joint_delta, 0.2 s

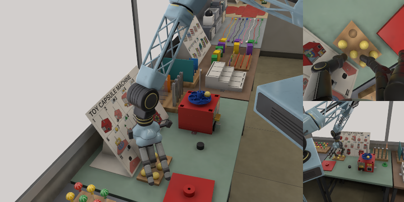R joints -20 70 41 108 -80 39 -66, 423 477 47, 0 0 -100, -100 0 0, 35, tips 0 -30 175, 30 125 157, 0 29 178, -30 125 157. Torso joints 696. Camera -342 672 785, 82 -24 -52, -32 -94 -7

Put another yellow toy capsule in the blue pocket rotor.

R496511493495486495509499t500500500i500499501m500500500r500499500
